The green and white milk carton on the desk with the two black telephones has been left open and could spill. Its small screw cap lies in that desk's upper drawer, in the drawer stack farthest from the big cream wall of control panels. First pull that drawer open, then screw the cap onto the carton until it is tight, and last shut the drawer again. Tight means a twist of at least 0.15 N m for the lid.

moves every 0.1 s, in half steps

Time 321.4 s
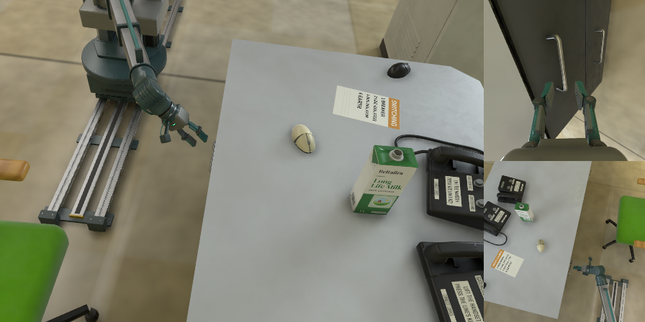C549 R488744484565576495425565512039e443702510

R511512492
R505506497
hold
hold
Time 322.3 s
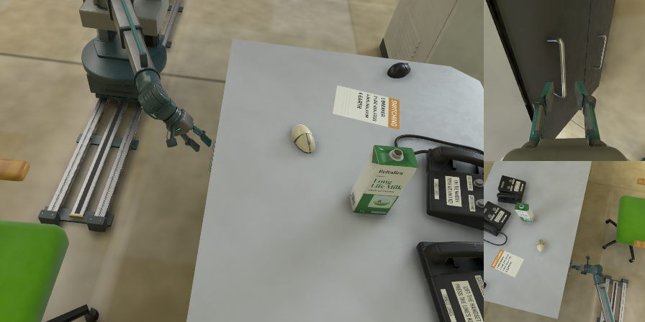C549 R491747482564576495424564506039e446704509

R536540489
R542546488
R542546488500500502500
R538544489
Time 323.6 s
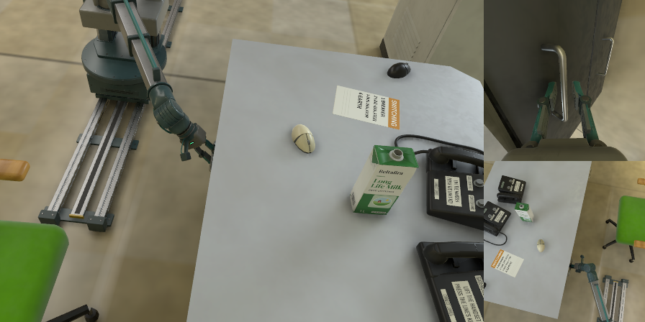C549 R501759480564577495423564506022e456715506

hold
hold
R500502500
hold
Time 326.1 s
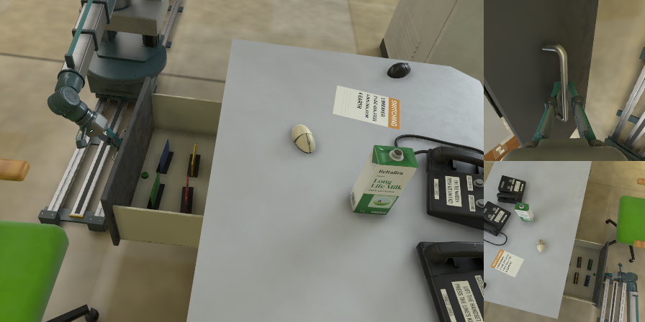C549 R420758486564577495423564506009e384715514

R447502502
R465502501
hold
hold
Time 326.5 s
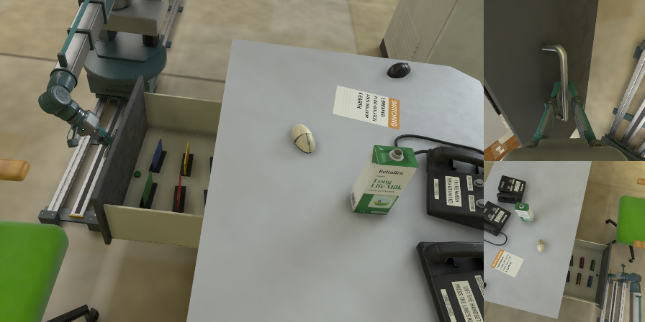C549 R414758487564577495423564506009e378715514

hold
hold
R500500500500500500500
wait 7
R500500500500500500527
hold
hold
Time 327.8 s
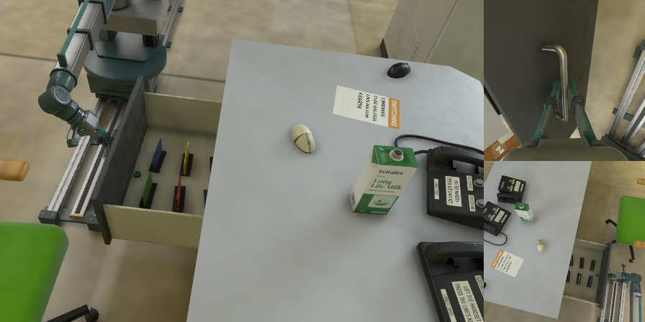C549 R414758487564577495423564506016e378715514

hold
hold
hold
hold
R496496499
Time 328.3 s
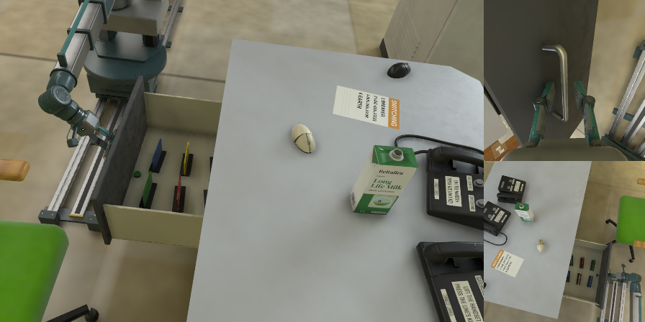C549 R414758487564577495423564506037e378715514

R490492501
R482482501
R475472503
R471466502
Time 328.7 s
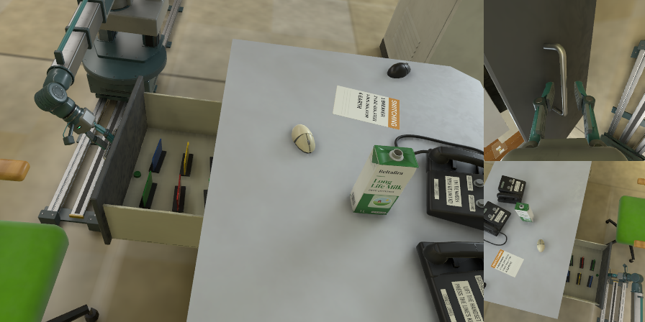C549 R412756487564577495423564506037e376713515

R471464502
R476472501
R482480501
hold
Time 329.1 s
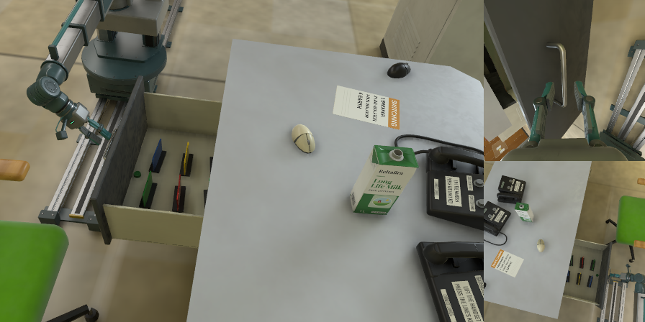C549 R408751487564577495423564506036e372708515

hold
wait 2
R500496500
R500488500e500488500
R500476500e500476500
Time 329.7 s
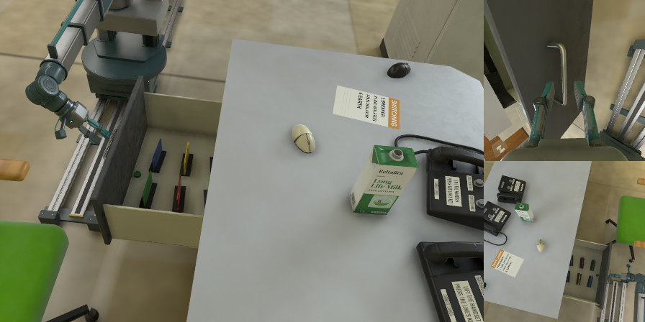C549 R407750487564577495423564506036e372707515

R500462500e500462500
R500450500e500450500
R500440500e502440500
R500430500e502432498
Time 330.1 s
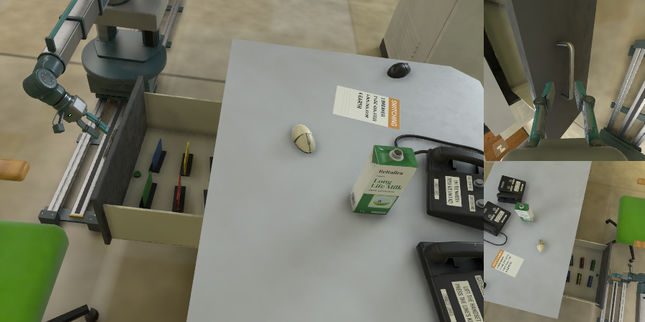C549 R407743487564577495423564506036e372700515

R500434500e500434500
R500440500e500440500
R500440498e500440500
R500448498e500448500
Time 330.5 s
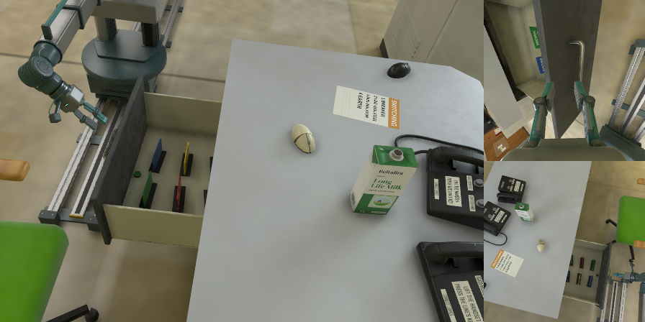C549 R407733487564577495423564506036e372689515

R500452500e500452500
R500452500e500452500
R500452500e500450500
R500448500e500448500
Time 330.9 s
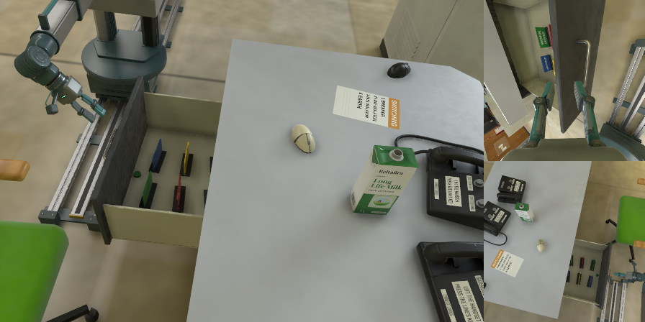C549 R407724487564577495423564506037e372681515

R500450500e500448500
R500446500e502444500
R500442500e500442500
R500442500e500442500
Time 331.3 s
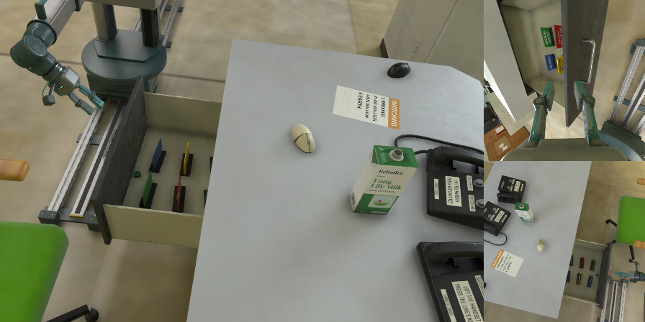C549 R407715487564577495423564506036e372672515

R500442500e500442500
R500442500e500442500
R500444500e500444500
R500452500e500450500
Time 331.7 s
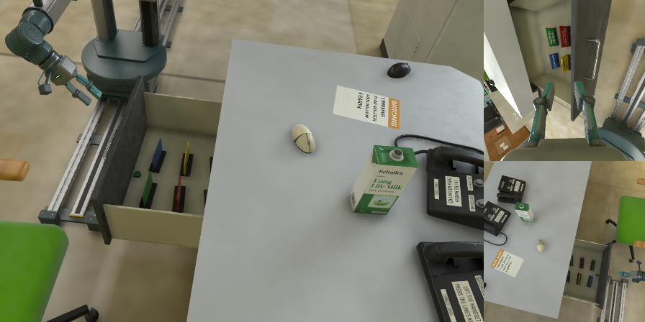C549 R407706487564577495423564506036e372663515

R500462500e500460500
R500476500
hold
hold
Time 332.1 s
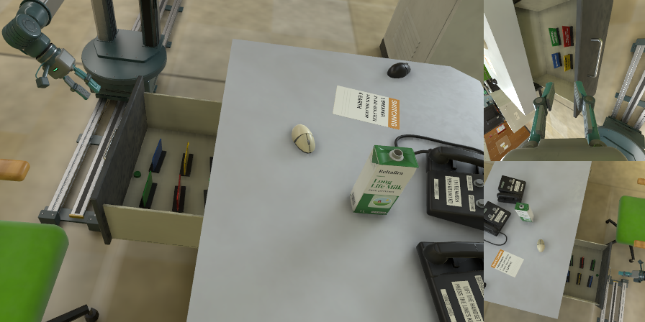C549 R407701487564577495423564506036e372658515

hold
R508500501505506505506
R516504500511514510500
R535510499519526519500
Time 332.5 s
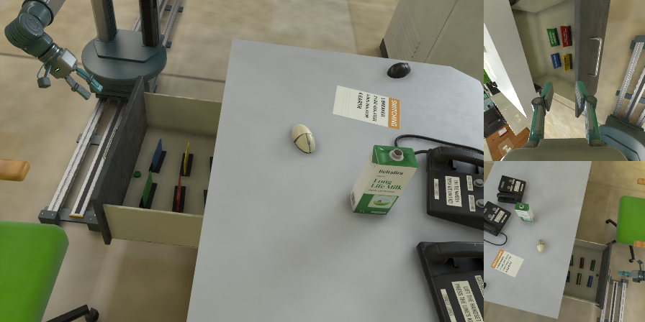C549 R408701487562578495422562509041e373657515

R549514497526538528500
R565518497537550538500
R575522497542558542500
R581526498544564547500
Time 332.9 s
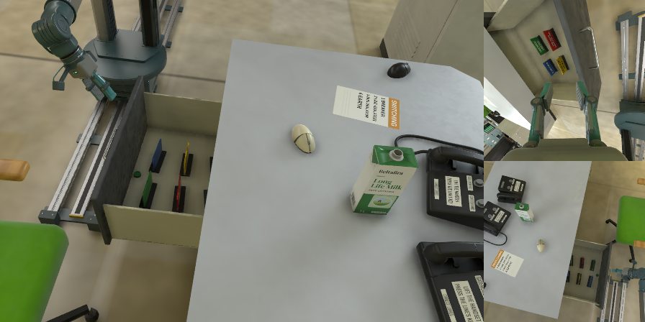C549 R419704487543590498419539544042e390655513

R583530498542568548500
R583540498535572550500
R583550498527574550500
R581562498517576553500
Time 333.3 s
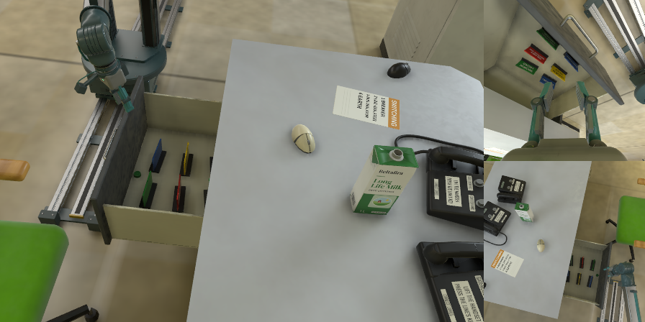C549 R433711486517598505438507578042e415655508

R579570497506576553500
R571580498500574553500
R561590499497570550500
R543600498494562544500
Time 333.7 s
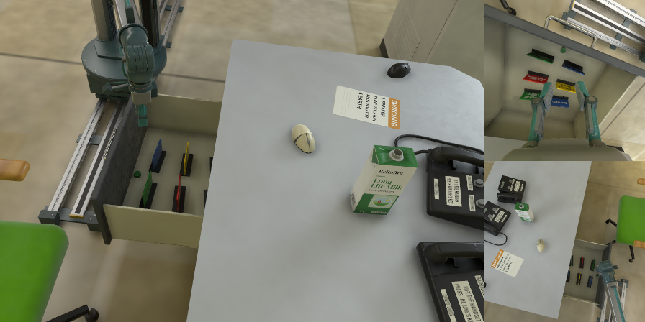C549 R444724486489599505475492596042e440666507

R522612499491554537500
R502624500489544531500
R488634502488536527500
R479638503489528521500
